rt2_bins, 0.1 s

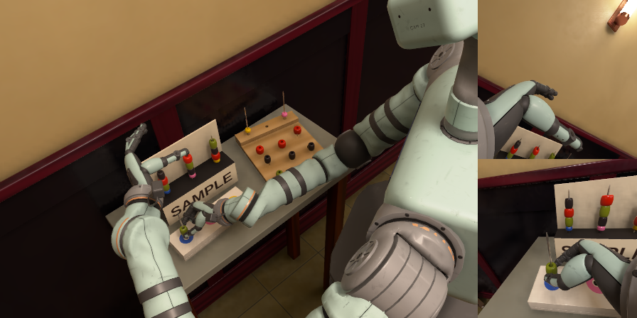R 529 101 58, 43 62 -66, 82 -57 0, 6, tips 15 25 104, 14 51 105, 6 38 52. L 486 116 402, -7 -100 -4, -98 8 -19, 81, tips 13 10 103, 18 -89 104, 3 -89 105. Camera 17 538 962, 40 -56 -72, -87 -47 -12

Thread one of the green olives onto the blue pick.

0 128 128 129 128 128 128 255 128 122 130 127 133 130 128 128 128 128 128 128 128 128 128 0 128 128 128 128 128 128 128 128 128
